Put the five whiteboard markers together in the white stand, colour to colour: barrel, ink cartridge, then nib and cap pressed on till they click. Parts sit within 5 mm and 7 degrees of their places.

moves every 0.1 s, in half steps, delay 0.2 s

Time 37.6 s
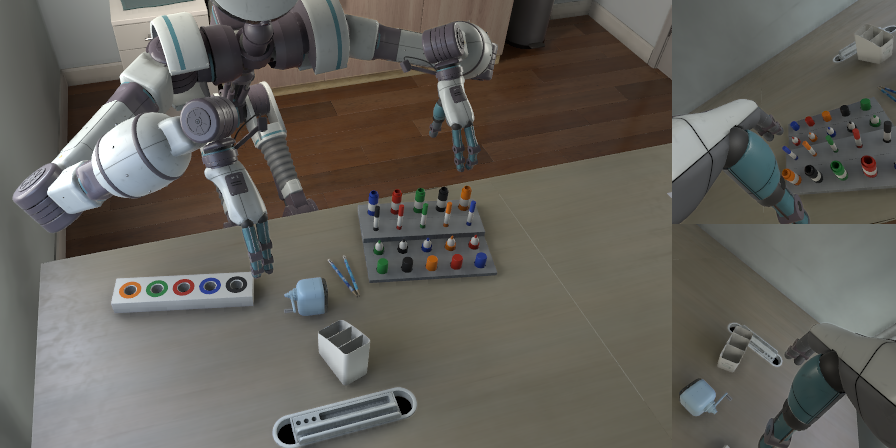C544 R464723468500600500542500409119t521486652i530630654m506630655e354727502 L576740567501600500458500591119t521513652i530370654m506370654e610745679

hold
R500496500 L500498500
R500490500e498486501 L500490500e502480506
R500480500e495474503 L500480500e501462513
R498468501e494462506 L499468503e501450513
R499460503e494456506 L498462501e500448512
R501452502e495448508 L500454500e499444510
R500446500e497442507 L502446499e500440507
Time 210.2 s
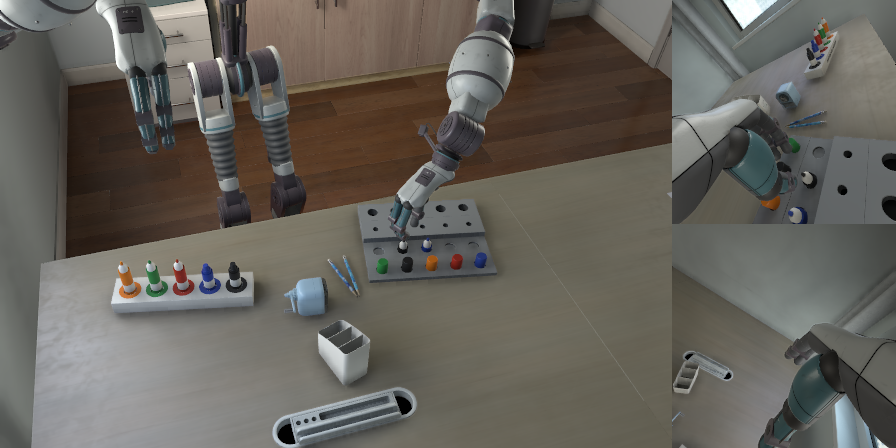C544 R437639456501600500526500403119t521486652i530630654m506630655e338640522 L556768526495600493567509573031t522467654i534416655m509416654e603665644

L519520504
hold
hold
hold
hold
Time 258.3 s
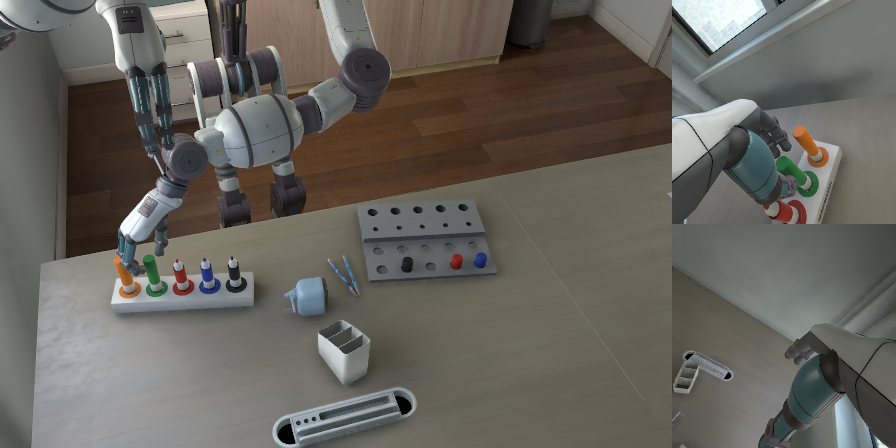C544 R437639456501600500526500403119t521486652i530630654m506630655e338640522 L404755487495600496559506580039t521472653i534412654m509412654e520695570

L583444511e582466514
L607474515e595480529
L620504516e599496543
L622516516e598498549
L620518516e594496554
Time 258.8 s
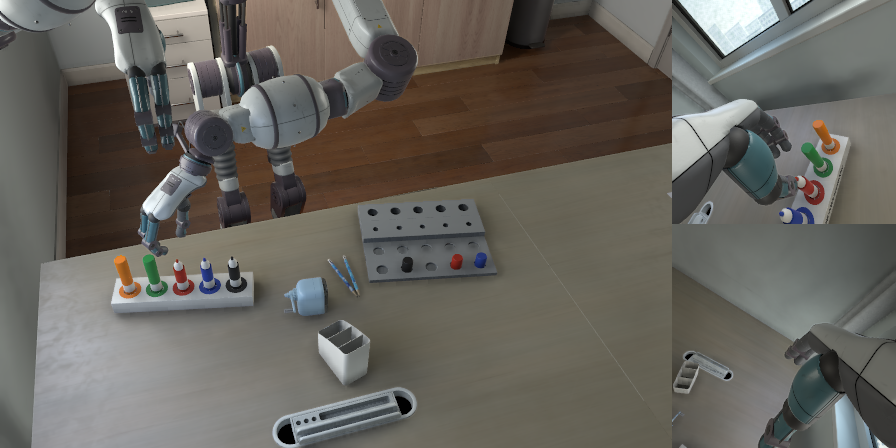C544 R437639456501600500526500403119t521486652i530630654m506630655e338640522 L424745490495600495559507580039t521471653i534412654m509412654e539689575

L620520516e591494556
L620520516500500500500e584494557
L621522518e581492560
L620520516e577488560
L620520516e572486561
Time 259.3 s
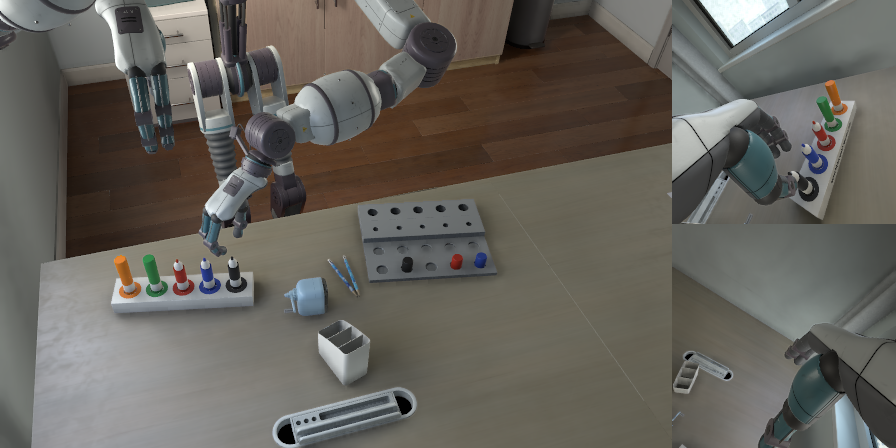C544 R437639456501600500526500403119t521486652i530630654m506630655e338640522 L454749495495600495559507580039t521471653i534412654m509412654e562688589

L620520516e568486561
L620522516e564484563
L618518517e559482562
L618520517e554482562
L621520518e551484560
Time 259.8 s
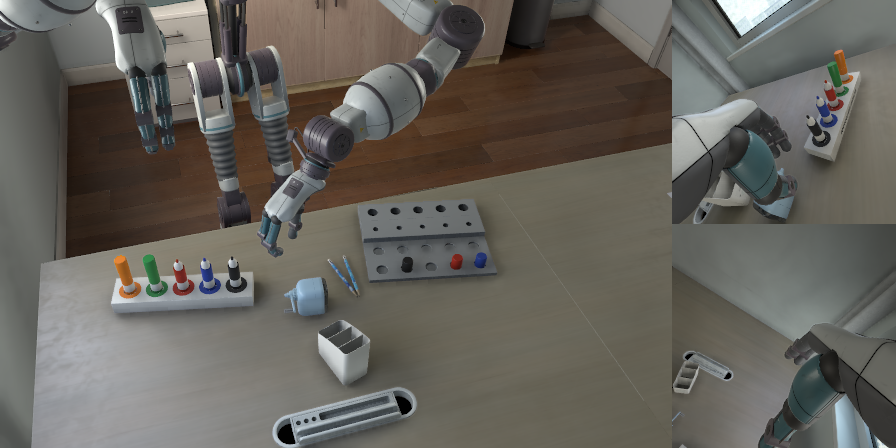C544 R437638456501600500526500403119t521486652i530630654m506630655e338640522 L484754499495600495559507580039t521471653i534412654m509412654e579685605

L620520516e546484561
L620520516e542484558
L620520516e537484557
L620520516e533488555
L620520516e529492553
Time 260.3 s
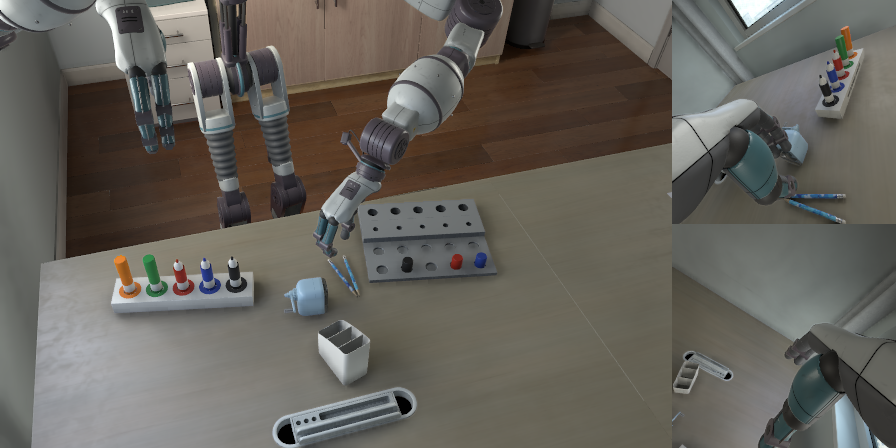C544 R437639456501600500526500403119t521486652i530630654m506630655e338640522 L514759504495600495559507580039t521471653i534412654m509412654e590681621

L620520516499500498500e525496550
L620522516e521498548
L620520516e516500544
L618520517e513504539
L620520516e511506536
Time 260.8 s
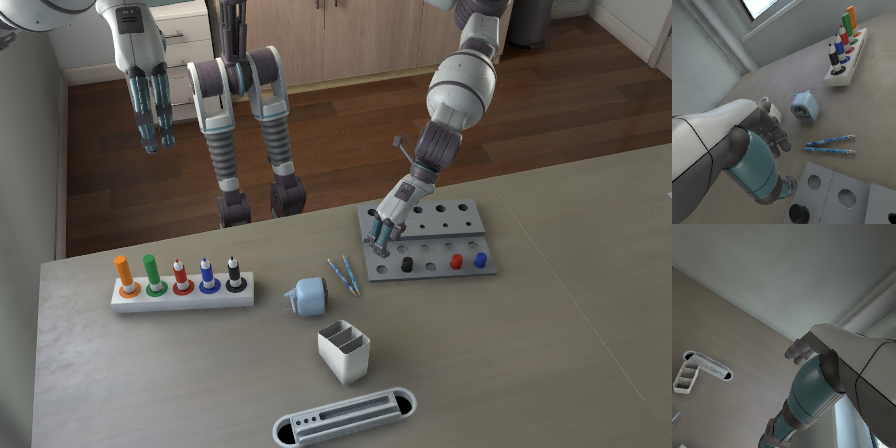C544 R437638456501600500526500403119t521486652i530630654m506630655e338640522 L544764508496600494560507580039t521471653i534412654m509412654e596680634

L620520516e508510531
L617524515e505512526
L611530514e499514517
L591536513
L562536508
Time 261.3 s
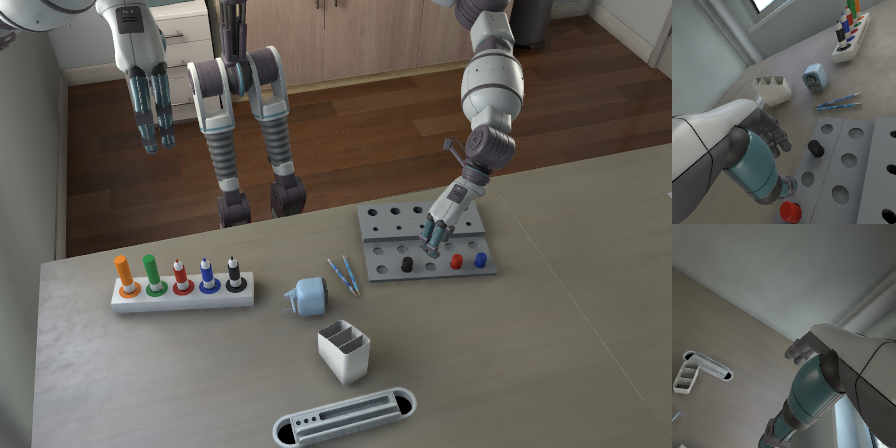C544 R437639456501600500526500403119t521486652i530630654m506630655e338640522 L573769513495600494560507580039t521471653i534412654m509412654e597682641

L529530505
hold
L502502499
hold
hold
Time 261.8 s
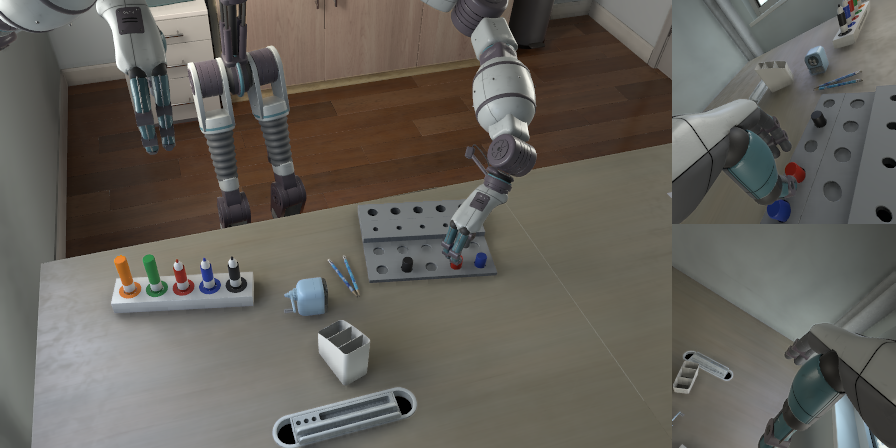C544 R437638456501600500526500403119t521486652i530630654m506630655e338640522 L582775514495600495560507580039t521471653i534413654m509412654e596685641

L498520501t501499501m500501501
L498538501t501495501i500503501m500504501
L498546501
L502532499t500494500i500504500m500506500
L502516499t500495500i500506500m500506500
